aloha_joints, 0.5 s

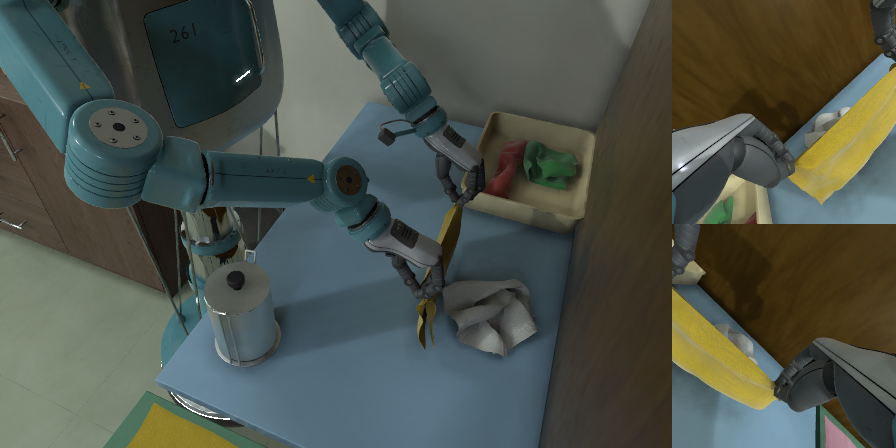R joints 70 15 -101 73 26 -44 74, 568 -21 952, 14 4 -99, 94 30 14, 0, tips 14 45 122, 18 56 124, 5 49 122. L joints 24 29 -40 101 1 -69 57, 510 202 952, 15 -2 -99, -97 -19 -14, 0, tips 14 -44 122, 19 -55 124, 4 -54 123. Torso joints 456. Base. Camera 791 -495 1582, -45 55 -70, 77 63 0
[0.418, 0.508, -0.704, 1.764, 0.024, -1.204, 0.996, 0.00, 0.014, -0.044, 0.122, 0.019, -0.055, 0.124, 0.004, -0.054, 0.123, 1.228, 0.266, -1.770, 1.281, 0.456, -0.764, 1.288, 0.00, 0.014, 0.045, 0.122, 0.018, 0.056, 0.124, 0.005, 0.049, 0.122, 0.456, 0.000, 0.000, 0.000]

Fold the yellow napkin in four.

[0.348, 0.505, -0.717, 1.779, -0.037, -1.178, 1.034, 0.00, 0.018, -0.064, 0.112, 0.020, -0.040, 0.117, 0.005, -0.049, 0.121, 1.159, 0.279, -1.757, 1.326, 0.352, -0.837, 1.378, 0.00, 0.019, 0.064, 0.112, 0.019, 0.039, 0.117, 0.005, 0.048, 0.121, 0.456, 0.000, 0.000, 0.000]
